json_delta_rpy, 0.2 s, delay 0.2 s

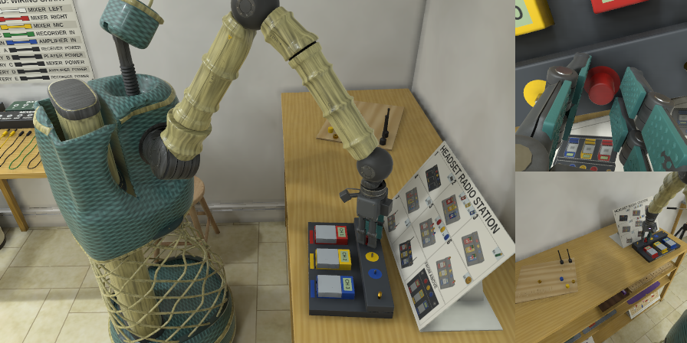R 408 -721 69, 2 -5 -100, 93 36 0, 30. Base. Camera -296 -1299 901, 43 70 -57, 83 -55 -5

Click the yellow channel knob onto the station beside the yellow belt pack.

{"arm": {"position": {"x": 0.3, "y": 0.9, "z": 11.3}}}
